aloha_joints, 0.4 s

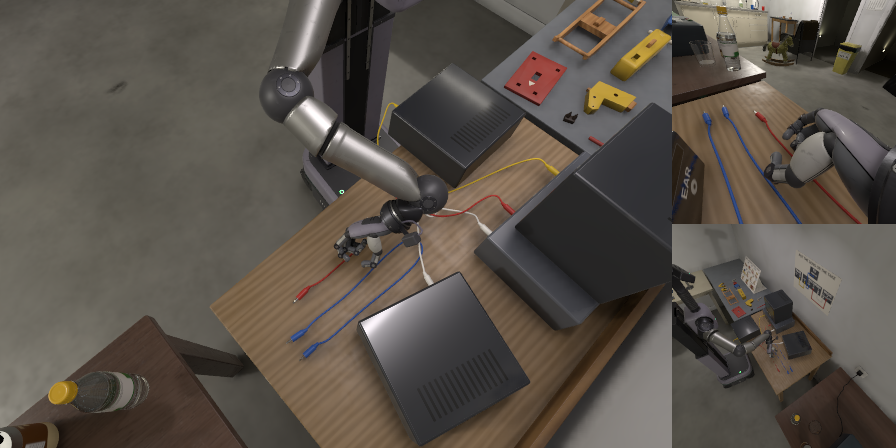R joints 66 56 92 86 42 107 14, 482 -407 843, 42 -50 -76, -82 -57 -8, 13, tips 14 21 91, 14 57 92, 5 37 62, -9 34 55. Torso joints 777. Base. Camera 651 -557 1560, -34 22 -92, 57 82 -2
[1.149, 0.980, 1.605, 1.504, 0.741, 1.866, 0.237, 0.16, 0.014, 0.021, 0.091, 0.014, 0.057, 0.092, 0.005, 0.037, 0.062, -0.009, 0.034, 0.055, 0.777, 0.000, 0.000, 0.000]

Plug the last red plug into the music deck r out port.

[1.141, 0.974, 1.612, 1.170, 0.840, 1.823, 0.103, 0.16, 0.014, 0.021, 0.091, 0.014, 0.058, 0.092, 0.005, 0.036, 0.062, -0.009, 0.034, 0.054, 0.776, 0.000, 0.000, 0.000]
